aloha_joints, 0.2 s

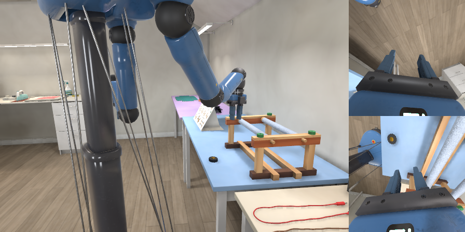R joints -22 37 71 0 -113 119, 585 -16 1083, -7 -2 -100, 99 -12 -6, 35. L joints 83 -6 129 0 -111 -57, 116 544 1067, 3 22 -97, -44 88 19, 60. Torso joints 840. Base. Camera -312 -805 1371, 53 82 -23, 84 -55 -3
[1.457, -0.104, 2.257, 0.001, -1.931, -1.002, 0.64, -0.379, 0.653, 1.241, 0.001, -1.967, 2.072, 0.37, 0.840, 0.000, 0.000, 0.000]

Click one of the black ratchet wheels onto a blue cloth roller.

[1.451, -0.096, 2.243, -0.003, -1.929, -0.998, 0.64, -0.384, 0.662, 1.223, 0.000, -1.960, 2.076, 0.37, 0.840, -0.001, -0.003, 0.005]
